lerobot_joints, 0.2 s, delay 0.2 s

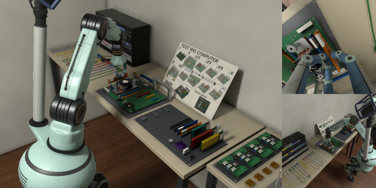R joints -38 26 89 -7 53 12, 420 336 70, 4 5 -100, 87 49 6, 2, tips 0 -9 144, 11 6 146, -6 1 145. Torso joints 156. Base. Camera -385 -991 891, 50 69 -52, 81 -59 0
{"j1.pos": -37.8, "j2.pos": 25.7, "j3.pos": 89.2, "j4.pos": -7.2, "j5.pos": 52.9, "j6.pos": 11.6, "grip.pos": 1, "thumb_x.pos": 0.0, "thumb_y.pos": -8.7, "thumb_z.pos": 144.1, "index_x.pos": 11.0, "index_y.pos": 6.3, "index_z.pos": 146.0, "middle_x.pos": -5.5, "middle_y.pos": 1.3, "middle_z.pos": 145.3, "t1.pos": 156.2, "forward.pos": 0.0, "left.pos": 0.0, "turn_left.pos": 0.0}

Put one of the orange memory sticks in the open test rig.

{"j1.pos": -37.8, "j2.pos": 25.8, "j3.pos": 89.4, "j4.pos": -7.6, "j5.pos": 52.6, "j6.pos": 11.6, "grip.pos": 5, "thumb_x.pos": 0.0, "thumb_y.pos": 5.2, "thumb_z.pos": 136.2, "index_x.pos": -12.0, "index_y.pos": -5.8, "index_z.pos": 130.0, "middle_x.pos": 15.5, "middle_y.pos": -3.8, "middle_z.pos": 132.3, "t1.pos": 156.2, "forward.pos": -0.1, "left.pos": 0.2, "turn_left.pos": 0.0}
